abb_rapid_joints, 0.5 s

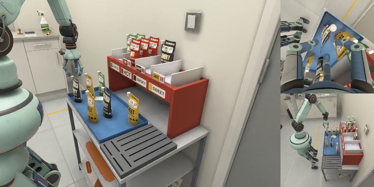R joints -41 35 113 -8 28 49, 331 304 198, 0 0 -100, 100 -1 0, 52, tips 0 -34 146, 29 16 147, -29 17 146. Torso joints 306. Base. Camera 57 -773 571, 52 73 -44, 82 -58 2
MoveAbsJ [-41.3,35.3,113.2,-8.2,27.6,48.9], vmax, fine, tool0;
g_MoveTo 51.7;
Set_thumb [0.0,-34.3,146.4];
Set_index [29.4,16.5,146.7];
Set_middle [-29.0,16.9,146.4];
Set_torso [306.0];
Set_base [0.0,0.0,0.0];

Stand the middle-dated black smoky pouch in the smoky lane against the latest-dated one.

MoveAbsJ [-41.4,36.7,113.0,-8.2,26.2,47.4], vmax, fine, tool0;
g_MoveTo 51.1;
Set_thumb [0.0,-34.2,146.4];
Set_index [28.9,15.9,146.6];
Set_middle [-29.7,17.5,146.4];
Set_base [0.1,0.1,0.0];
